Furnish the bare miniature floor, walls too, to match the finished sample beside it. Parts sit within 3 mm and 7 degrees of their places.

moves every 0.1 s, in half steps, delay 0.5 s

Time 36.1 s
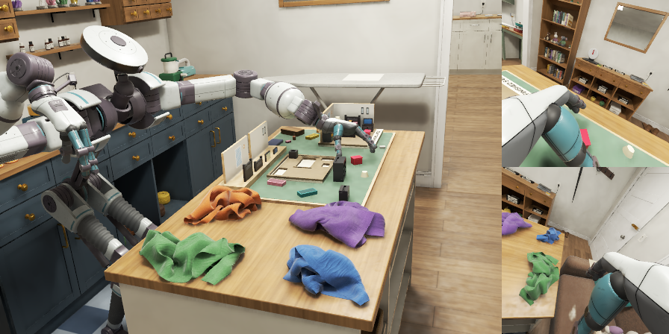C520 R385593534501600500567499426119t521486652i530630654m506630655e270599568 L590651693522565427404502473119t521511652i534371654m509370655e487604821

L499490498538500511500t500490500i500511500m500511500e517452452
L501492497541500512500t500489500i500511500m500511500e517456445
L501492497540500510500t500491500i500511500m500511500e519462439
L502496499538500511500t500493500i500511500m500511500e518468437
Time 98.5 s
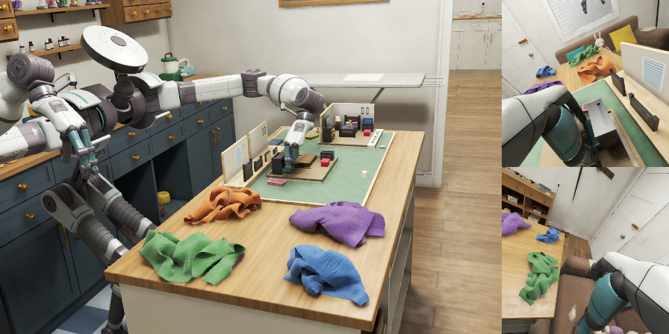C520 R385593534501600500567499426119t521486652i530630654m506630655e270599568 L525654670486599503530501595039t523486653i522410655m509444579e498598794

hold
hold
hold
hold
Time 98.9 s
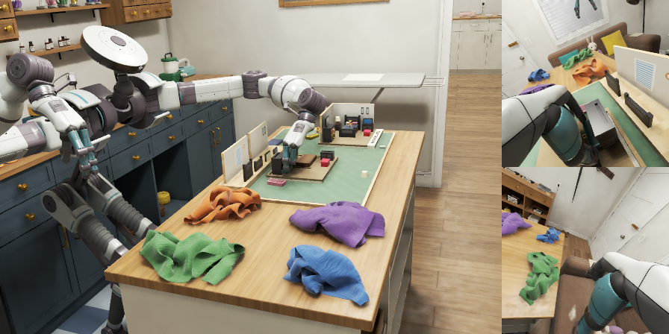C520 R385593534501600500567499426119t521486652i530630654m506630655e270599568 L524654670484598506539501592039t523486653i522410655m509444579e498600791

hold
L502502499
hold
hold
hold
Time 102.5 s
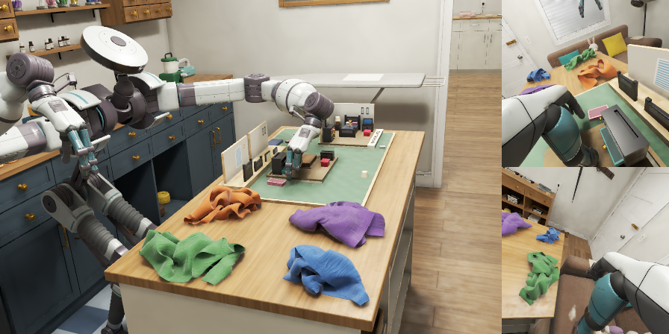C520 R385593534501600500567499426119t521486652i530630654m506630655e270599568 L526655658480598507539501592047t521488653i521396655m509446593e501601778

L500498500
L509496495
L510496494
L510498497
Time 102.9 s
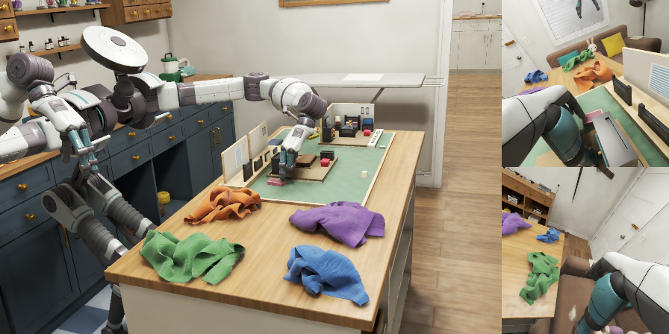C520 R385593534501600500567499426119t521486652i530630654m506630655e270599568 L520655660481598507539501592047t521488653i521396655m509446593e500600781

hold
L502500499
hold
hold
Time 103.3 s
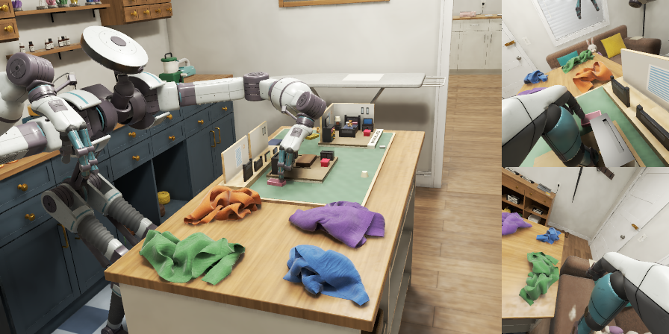C520 R385593534501600500567499426119t521486652i530630654m506630655e270599568 L520654660481598507539502592047t521488653i521396655m509446593e500600782

hold
L506486503500498500500t500503500i500497500
L512472509500494500500e497478511
L517468534500486500500
L518474565500474500500
L522478598500460500500e473484616
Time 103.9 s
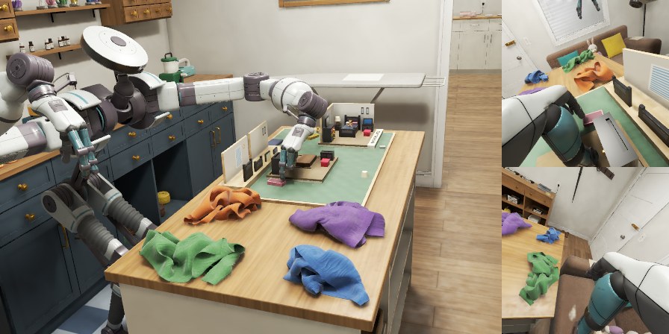C520 R385593534501600500567499426119t521486652i530630654m506630655e270599568 L521654660481598507539502592047t521488653i521396655m509446593e500600781

L527476618500446500500e456478643
L528478629500436500500e441480654
L526476630500430500500e429478652
L527478627500426500500
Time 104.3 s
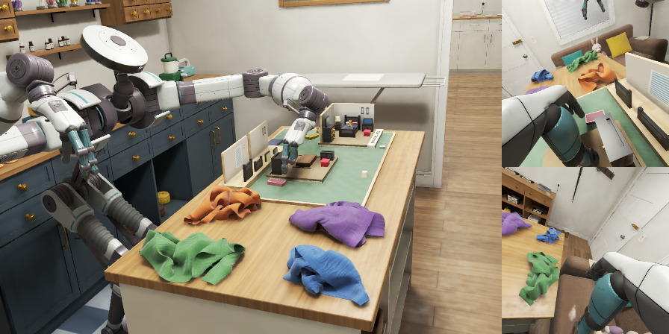C520 R384593534501600500567499426119t521486652i530630654m506630655e270599569 L524649666480598505529501596050t521491653i521394655m509446593e499597790

L526476621500424500500
L527478618500422500500
L525478614500422500500e420496595
L524480613500422500500
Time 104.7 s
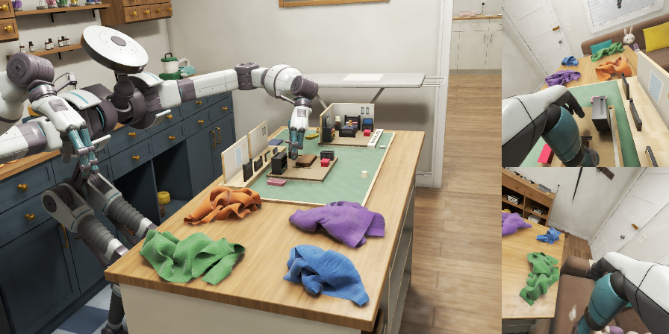C520 R385593534501600500567499426119t521486652i530630654m506630655e270599568 L530645689480598497492501600051t521491653i521394655m509446593e491593813

L523480611502422499500
L524480610502422499500
L524480610502422499500
L526484613502422499500
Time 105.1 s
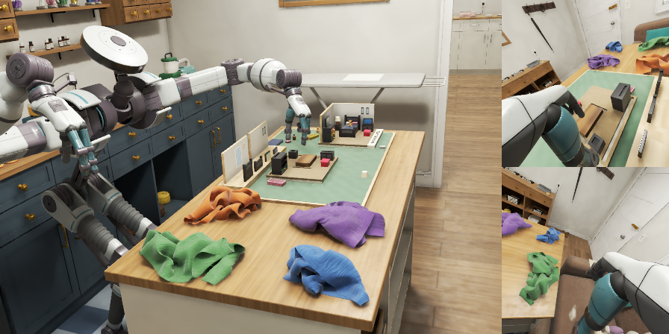C520 R385593534501600500567499426119t521486652i530630654m506630655e270599568 L536639717485598485434502575051t521491653i521394655m509446593e470591845

L527488618502420499500
L527494622503422501500
L528502624503424501500
L530514623503428501500
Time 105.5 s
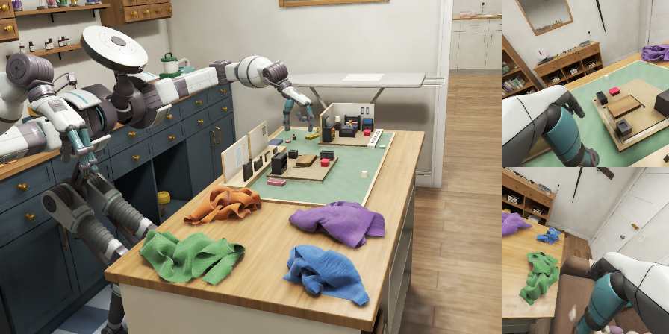C520 R384593534501600500567499426119t521486652i530630654m506630655e270599568 L541635737494598479406502535051t521491653i521394655m509446593e459594855

L529530619503434501500
L525550603504446503500
L521566582504458503500
L513572552504474503500
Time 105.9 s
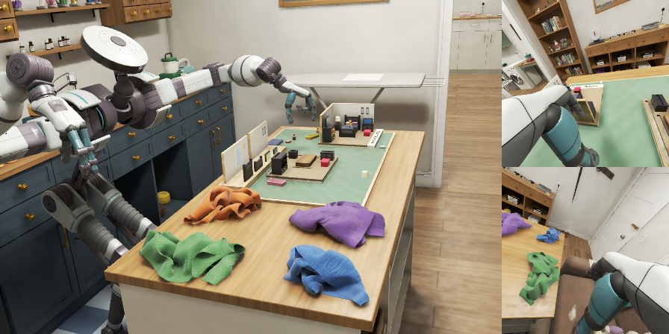C520 R384593534501600500567499426119t521486652i530630654m506630655e270599568 L547633762507597478402502479051t521491653i521394655m509446593e450598862

L508566527
L503546510
L499526503
L500512500502500499500
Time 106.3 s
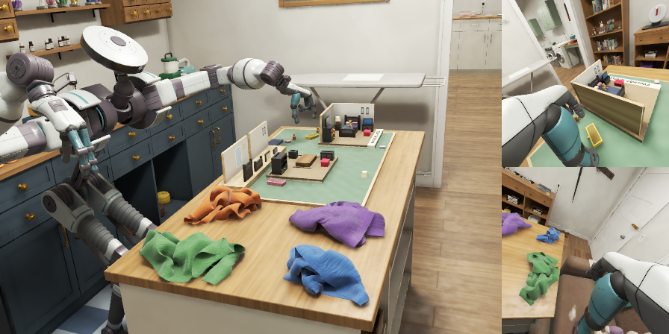C520 R385593534501600500567499426119t521486652i530630654m506630655e270599568 L553641786515597482420501439051t521491653i521394655m509446593e446600866

hold
hold
L500500500
hold
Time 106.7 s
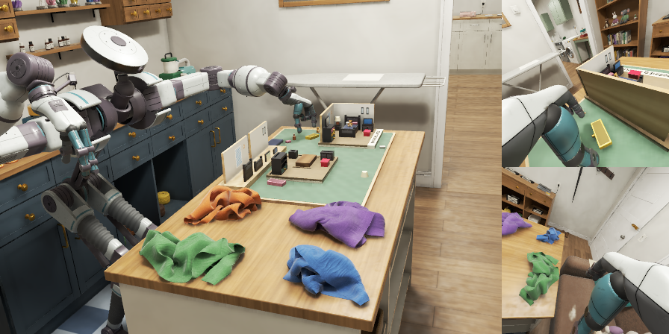C520 R385593534501600500567499426119t521486652i530630654m506630655e270599568 L554652791516598484425501433051t521491653i521394655m509446593e445602866

hold
hold
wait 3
L511518487
L520536475
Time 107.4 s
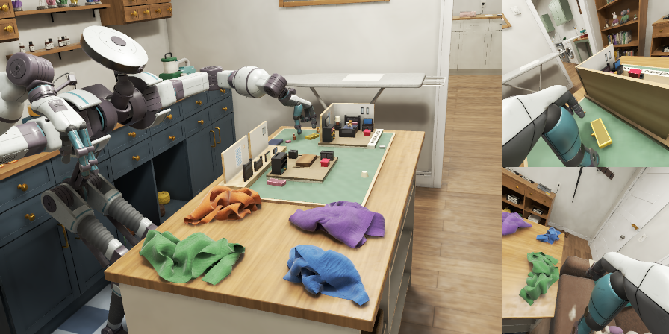C520 R385593534501600500567499426119t521486652i530630654m506630655e270599568 L554653791516598485425502433051t521491653i521394655m509446593e445602866

L518536479
L508522493
L500508500
L498504501
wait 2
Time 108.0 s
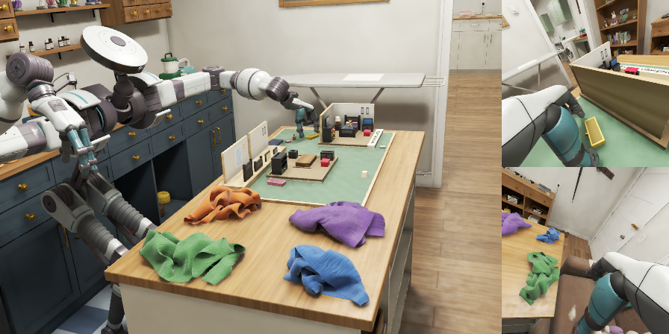C520 R384593534501600500567499426119t521486652i530630654m506630655e270599568 L557658788516598485425502434051t521491653i521394655m509446593e448602864

Lt499498500i500501500
Lt500495500i500504500
hold
Li500504500
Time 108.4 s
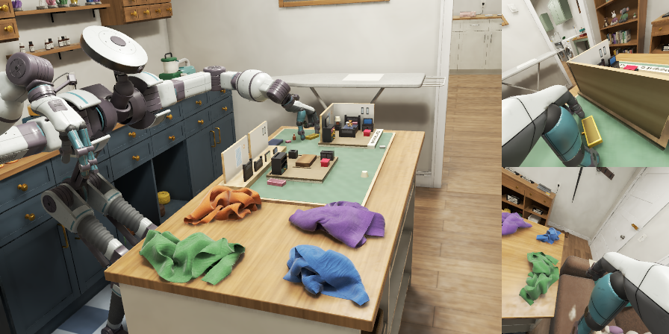C520 R384593534501600500567499426119t521486652i530630654m506630655e270599568 L557659788516598485426502433050t522491653i521394655m509446593e449602863

Lt500495500i500504500
L501504502i500504500
Li500505500
Lt500495500i500505500
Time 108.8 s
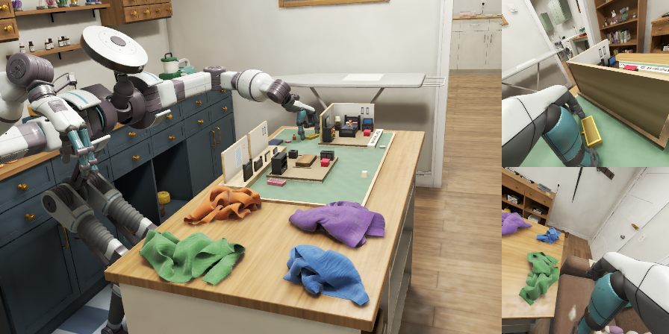C520 R384593534501600500567499426119t521486652i530630654m506630655e270599568 L557659788516598485425501433049t521490653i521396655m509446593e449602863

Li500505500
Li501505500
Lt500494500i501506500
Li501506500
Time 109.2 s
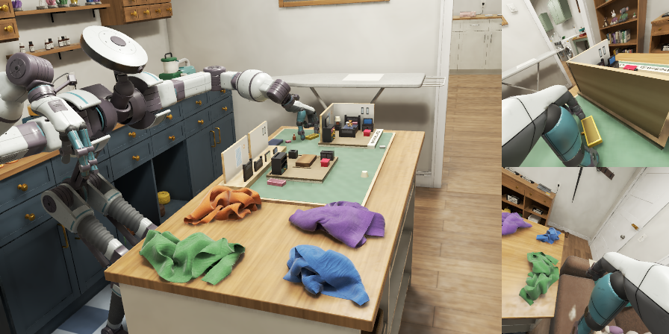C520 R384593534501600500567499426119t521486652i530630654m506630655e270599568 L557659788516598485425501433046t521489653i521400655m509446593e449602863

Li500506500
Lt500494500i500504499
Lt500485499i501512497m500500497
Lt501477498i503519496m500501496
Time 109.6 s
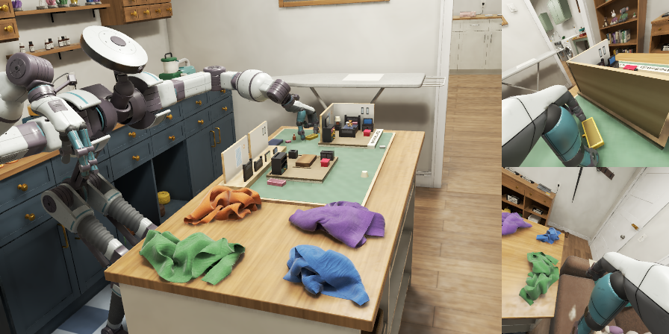C520 R384593534501600500567499426119t521486652i530630654m506630655e270599568 L557659788516598485425501433042t521489653i522406655m509446593e449602863

L500502500t501475498i503519496
L498488497502502499500t501474497i503520496m500500496
L493472488502506499500m500500496
L480466463502518499500t502476497m500500496
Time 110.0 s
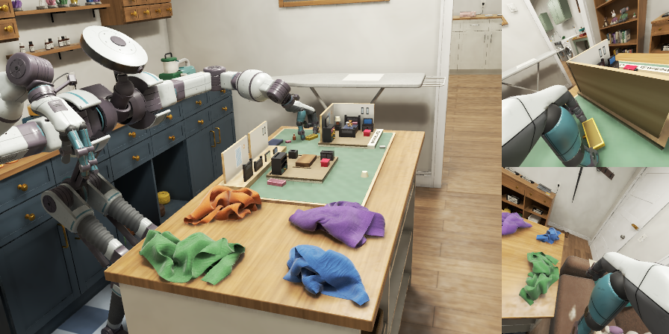C520 R384593534501600500567499426119t521486652i530630654m506630655e270599568 L557659788516598485425501433041t522489653i522410655m509446593e449602863

L465470437503530501500i503522495m500500496
L452470410505544502500
L447466392506556503500m500500496
L448464385509568504500
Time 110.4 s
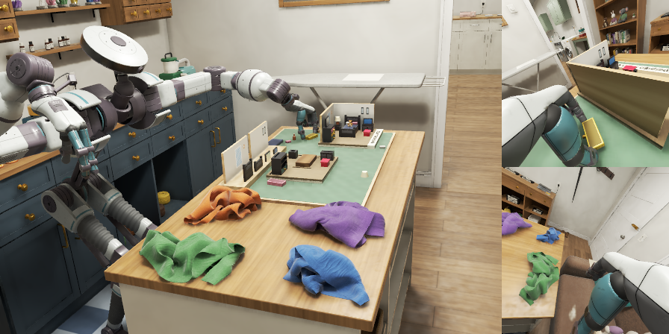C520 R385593534501600500567499426119t521486652i530630654m506630655e270599568 L557658787516598485425502434038t521487653i522410655m509446588e449602863

L450462381509574504500m500499497e524486485
L455462381508578502500e530482479
L460462383508580502500e536482473
L465464384507580501500m500499499e542484468
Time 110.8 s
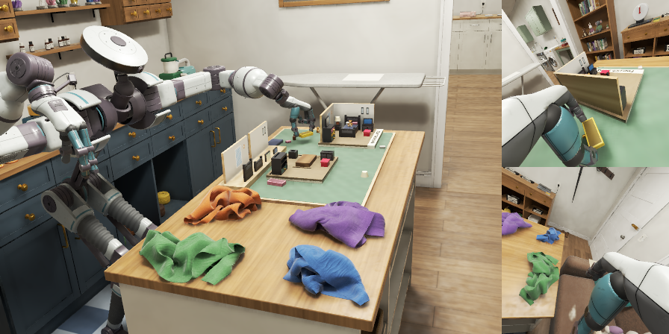C520 R384593534501600500567499426119t521486652i530630654m506630655e270599568 L549651772511598485411503455038t521486653i522410655m509446583e449601863

L470464384506580499500e548480459
L474464384506582499500e555478451
Re500502500 L477462385507582496500e558474440
L481464383504580495500e563474428
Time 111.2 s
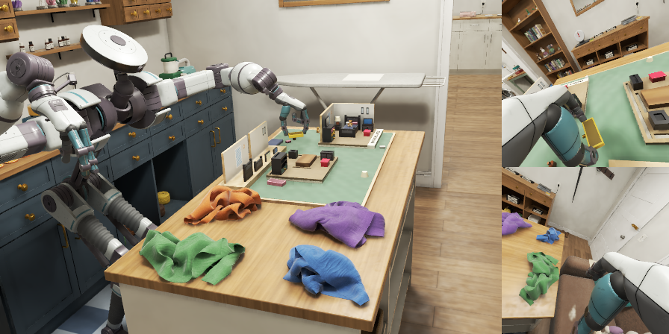C520 R385593534501600500567499426119t521486652i530630654m506630655e270599569 L538643748502599489400503508038t521486653i522410655m509445580e454599860

L483464379503580494500e565474420
L487460374503580494500
L492462374501578493500
L496474377499570494500
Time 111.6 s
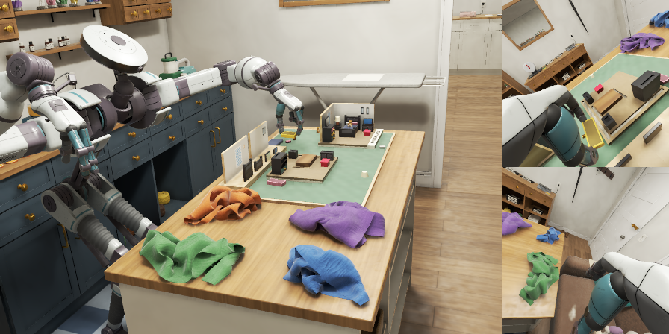C520 R385593534501600499567499426119t521486652i530630654m506630655e270599568 L531636724499600496421502562038t521486653i522410655m509444579e465594851

L499492386499560494500e559498392
L501520403500550496500e546506406
L503548423500544496500e535522423
L503570448498536497500e524534445
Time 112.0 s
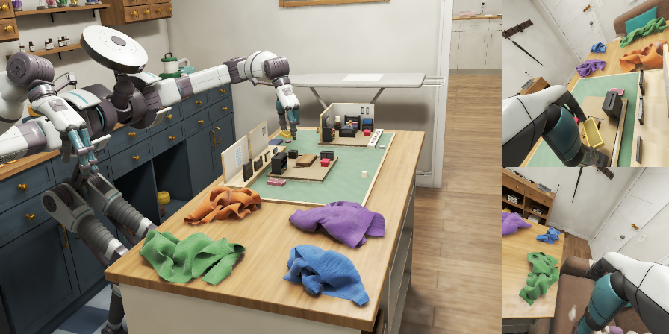C520 R385593534501600499567499426119t521486652i530630654m506630655e270599568 L527628699504600500468501595038t521486653i522410655m509444579e479589833

L503582469498528497500
L502574483499516498500
L501558493
L501536497
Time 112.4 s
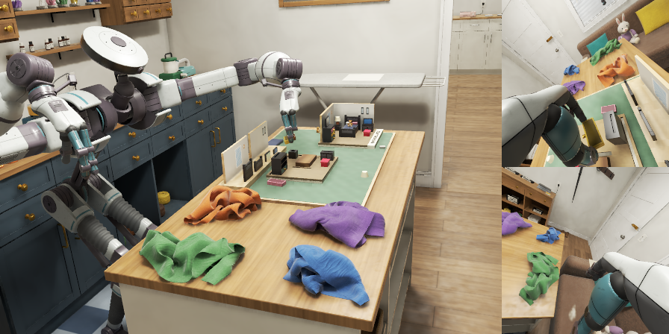C520 R385593534501600500567499426119t521486652i530630654m506630655e271600568 L527629676507600498510501599038t521486653i522410655m509444579e491589811

L500520500
L500508500
L500504500
L500502500
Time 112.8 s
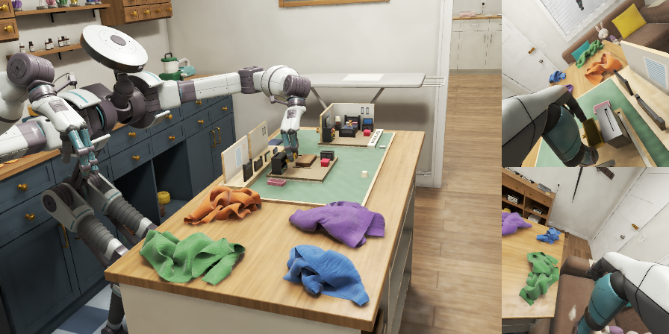C520 R385593534501600500567499426119t521486652i530630654m506630655e270599569 L528644670509600496527501596038t521486653i522410655m509444579e495596802

hold
hold
hold
L502500495
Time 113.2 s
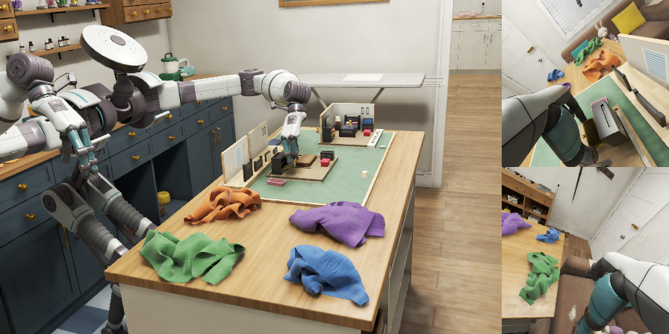C520 R385593534501600500567499426119t521486652i530630654m506630655e270599569 L528648670509600496527502596038t521486653i522410655m509444579e495599802

L501500490
L494500494502500499500e501490497
L488500502
L486500508
L490500506501500502500
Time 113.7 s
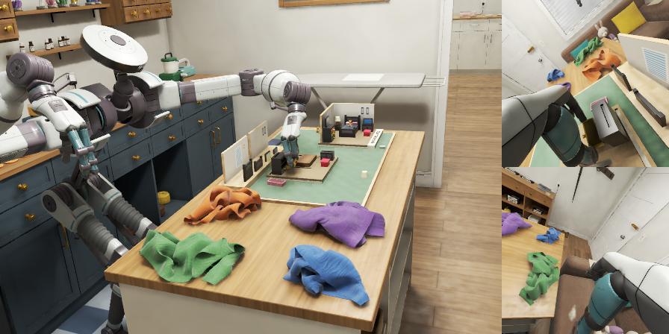C520 R385593534501600500567499426119t521486652i530630654m506630655e270599569 L528648670509600496527502596038t521486653i522410655m509444579e495599802

L495498503500502504500t503477497
L500498500501502511500
L503502498506500524500
L503506498510500535500
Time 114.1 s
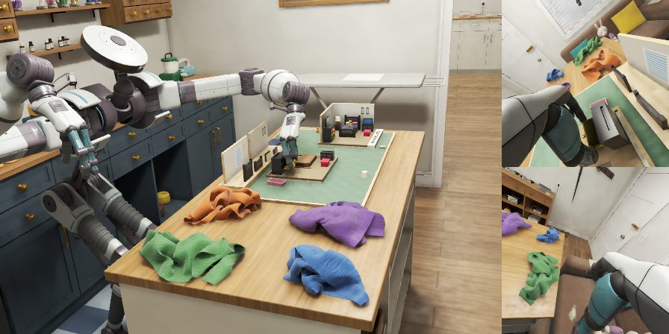C520 R385593534501600500567499426119t521486652i530630654m506630655e270599569 L526649669509600497527501596038t521486653i522410655m509444579e495598801

L504508500509500529500
L504504503505502513500
L500500504503506505500
L495500503502510503500e503498489
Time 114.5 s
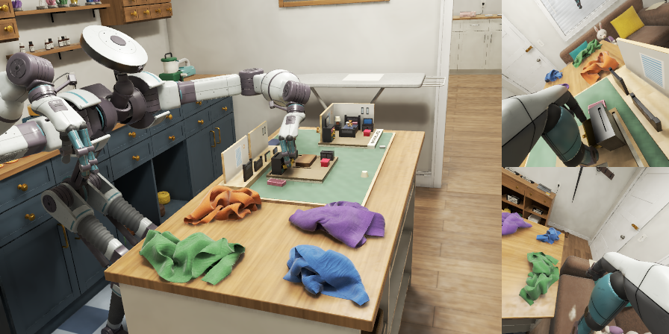C520 R385593534501600500567499426119t521486652i530630654m506630655e270599569 L525648670504600498528501596038t522486653i522410655m509444579e495599801

L495502498502512503500
L494502497502512503500
L496500497501508502500
L498500501
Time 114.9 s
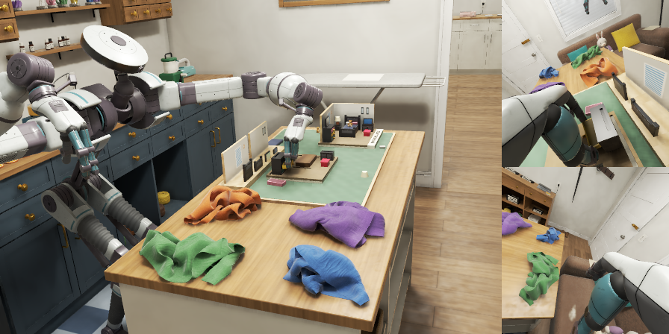C520 R385593534501600500567499426119t521486652i530630654m506630655e270599568 L525649670487599503529501596038t522486653i522410655m509444579e497601795

hold
hold
L496500500501502502500
L491502500501504502500
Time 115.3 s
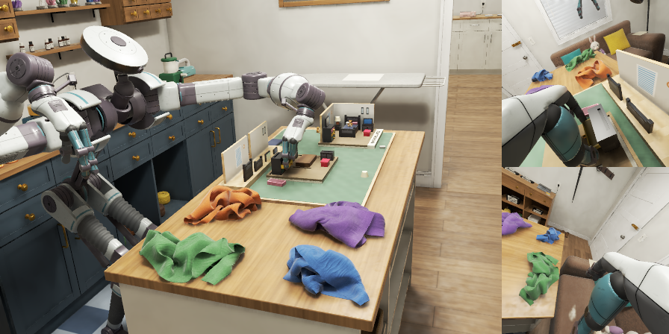C520 R385593534501600500567499426119t521486652i530630654m506630655e270599568 L524650670485599505536500593038t522486653i522410655m509444579e498601792

L491502500502504503500
L492502502502504503500
hold
hold
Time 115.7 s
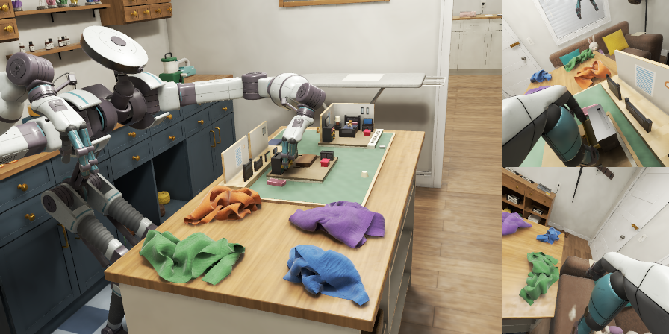C520 R385593534501600500567499426119t521486652i530630654m506630655e270599568 L524649670485599506537500593038t522486653i522410655m509444579e498601792

hold
Lt500488499i501511498
Lt500499500i500501500
Lt500501500i500499500
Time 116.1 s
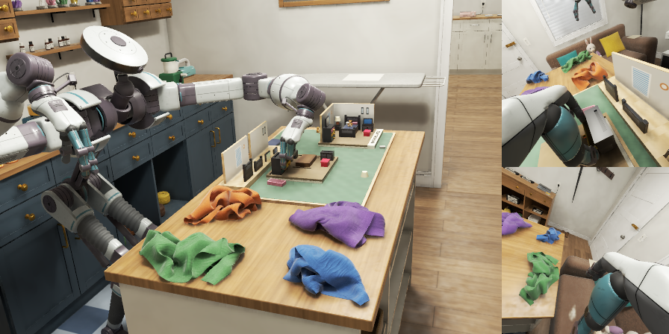C520 R385593534501600500567499426119t521486652i530630654m506630655e270599568 L522650671483598507540500592038t522486653i522410655m509444579e498602791

hold
Lt500501500i500499500
hold
Lt500504500i499495500m500500501
Lt500507500i500488500m500501506
Lt500504500m500500507
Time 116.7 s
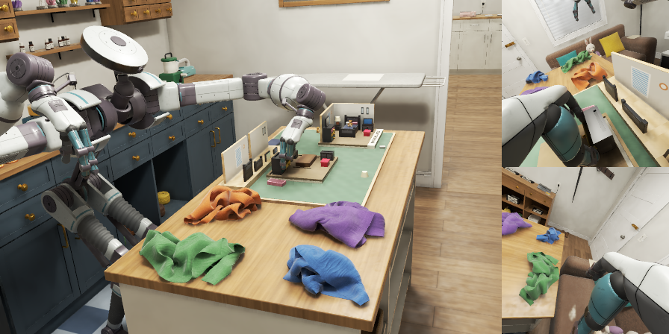C520 R385593534501600500567499426119t521486652i530630654m506630655e270599568 L522650671483598507540500592041t522488653i522408655m509444579e498602791

Lt499500500i500493500m500500507
Lt499497500m500500507
Lt499496500m500501506
Li500501500m500501505
Lt500497500
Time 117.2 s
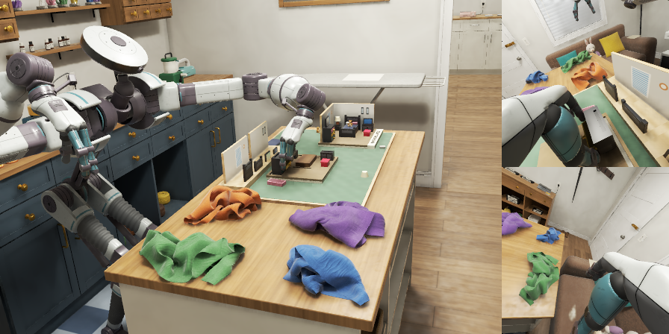C520 R385593534501600500567499426119t521486652i530630654m506630655e270599568 L522650671483598507540500592048t522492653i521403655m509445581e498602791

Lm500500501
Lt500498500
L503500498499500503500
L513500495498498505500
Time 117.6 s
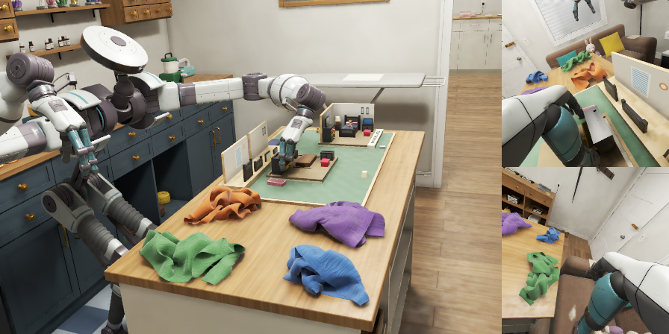C520 R385593534501600500567499426119t521486652i530630654m506630655e270599568 L522650671483598507540500592050t521491653i522396655m509445590e498602791

L524502494498498505500
L532502496e504498482
L538504511e501496493
L539508533e497500511
L533510548
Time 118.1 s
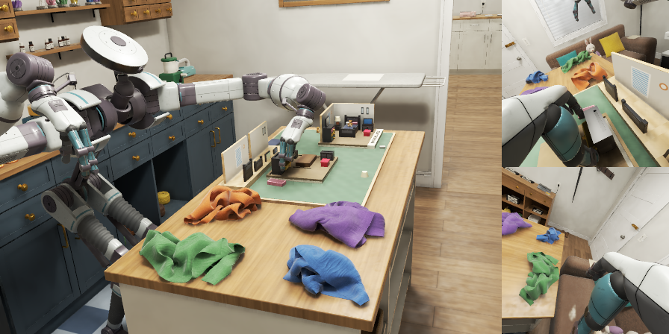C520 R385593534501600500567499426119t521486652i530630654m506630655e270599568 L522650670482598507540501592047t521488653i522397655m509446593e499602790

L525508550
L510504538
L491502521
L477500513t500502500
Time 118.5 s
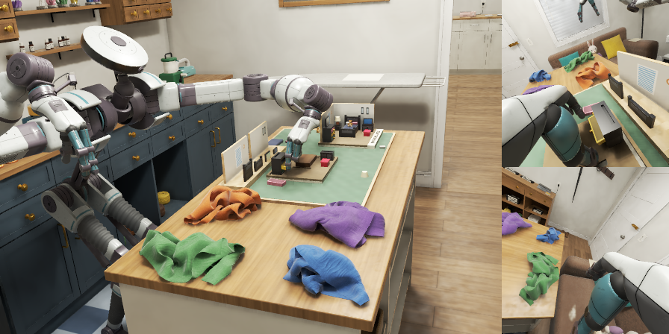C520 R385593534501600500567499426119t521486652i530630654m506630655e270599568 L528650670480598506539502592046t521488653i522397655m509446593e499603787

L468500513
L472500511e493494524
L483500507
L498498501
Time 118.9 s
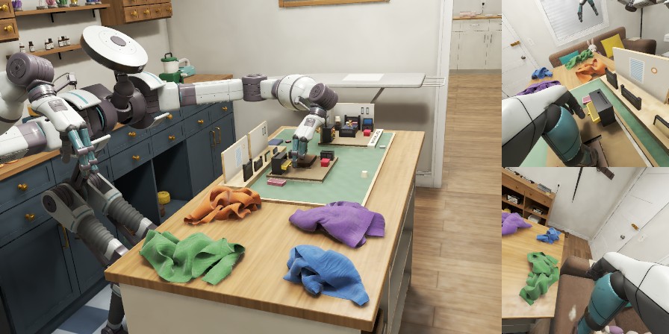C520 R385593534501600500567499426119t521486652i530630654m506630655e270599568 L534651679480598506539502592045t521486653i522397655m509446593e498604792

L510496494
L512496493
L509498495
hold
